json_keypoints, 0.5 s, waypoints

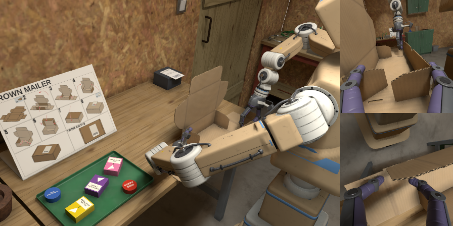R 325 -183 835, 4 31 -95, 31 90 31, 50, tips 0 -33 146, 0 33 146. L 377 101 874, -9 -99 -7, -99 10 -9, 126, tips 0 73 146, 0 -74 146. Base. Camera -99 959 1603, 51 -67 -54, -76 -64 8
{"right": {"points": [319.5, -220.3, 948.7, 313.8, -214.5, 824.0, 335.4, -151.9, 845.3], "thumb": [0.0, -33.3, 146.2], "index": [0.0, 32.9, 146.4]}, "left": {"points": [387.9, 220.4, 882.6, 304.2, 108.5, 868.1, 449.0, 94.0, 880.6], "thumb": [0.0, 72.7, 145.8], "index": [0.0, -73.8, 146.4]}, "base": [0.0, 0.0, 0.000]}

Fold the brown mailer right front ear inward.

{"right": {"points": [314.9, -193.2, 948.9, 301.4, -184.0, 825.0, 337.7, -128.4, 844.6], "thumb": [0.0, -32.6, 146.2], "index": [0.0, 32.7, 147.0]}, "left": {"points": [386.1, 221.2, 873.2, 301.7, 109.4, 861.7, 446.9, 94.7, 867.3], "thumb": [0.0, 71.8, 145.9], "index": [0.0, -70.7, 147.1]}, "base": [-0.1, 0.0, 0.000]}
